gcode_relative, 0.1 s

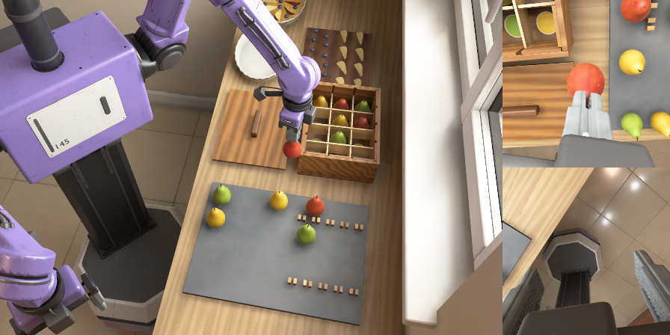R 553 -207 399, 0 0 -100, 0 -100 0, 94. L 373 422 212, 1 0 -100, 48 -88 1, 3. Base. Camera 929 -111 1205, -45 33 -83, 60 80 -1

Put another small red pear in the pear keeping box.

T2 G91 G1 X-12.6 Y25.7 Z-0.6 A-0.1 B0.1 C4.9 S5.8
